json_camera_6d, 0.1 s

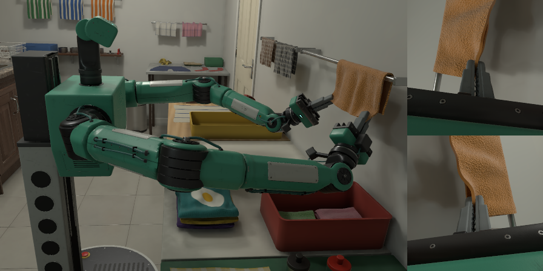R 428 -48 900, 57 -73 39, -64 -69 -34, 3. L 411 -116 1099, 68 -33 -65, 64 70 31, 3. Base. Camera 610, 3 -94 -34
{"right": {"position": [0.428, -0.048, 0.900], "rotation": [-0.517, 0.055, 0.854, -0.641, -0.686, -0.344], "gripper": 0.003}, "left": {"position": [0.411, -0.116, 1.099], "rotation": [-0.351, 0.634, -0.689, 0.644, 0.698, 0.313], "gripper": 0.003}, "base": [0.000, 0.000, 0.000]}

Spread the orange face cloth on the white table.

{"right": {"position": [0.428, -0.049, 0.899], "rotation": [-0.523, 0.049, 0.851, -0.627, -0.697, -0.346], "gripper": 0.003}, "left": {"position": [0.410, -0.117, 1.099], "rotation": [-0.367, 0.634, -0.680, 0.627, 0.709, 0.322], "gripper": 0.003}, "base": [0.000, 0.000, 0.000]}
